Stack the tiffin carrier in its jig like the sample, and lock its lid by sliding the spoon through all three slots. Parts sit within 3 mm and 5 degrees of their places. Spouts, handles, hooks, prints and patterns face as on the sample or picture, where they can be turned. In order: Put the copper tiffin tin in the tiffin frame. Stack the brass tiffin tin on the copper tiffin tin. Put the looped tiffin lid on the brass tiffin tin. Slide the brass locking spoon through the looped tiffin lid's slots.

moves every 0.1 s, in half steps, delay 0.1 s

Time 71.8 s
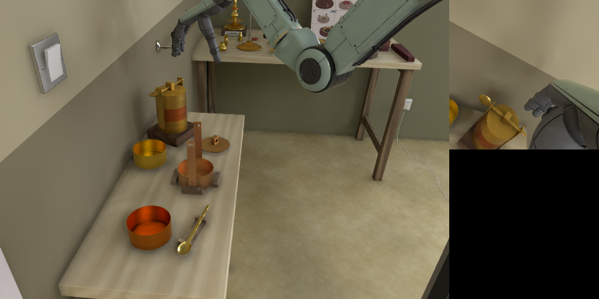C531 R480577512500600500410500544115t519487648i527625649m505626650r484626645e556564446

hold
R499498489
R495494475500498500500
R491498455500494500500
R487508432500492500500
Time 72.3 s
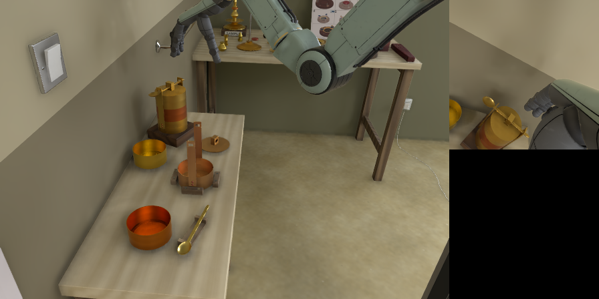C531 R479577506500600500409500542115t519487648i527625649m505626650r484626645e556565443

R484518413499492498500
R482522405499492498500
R482526400500492500500
R483530402500492500500
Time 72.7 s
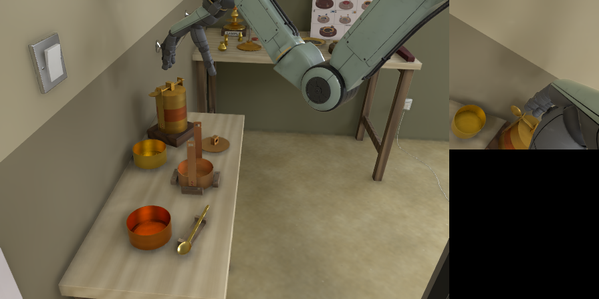C531 R475581486500600501407500536115t519487648i527625649m505626650r484626645e558571431

R483530402497492499500
R481530403497492499500
R481532403499492498500
R484532404499494498500
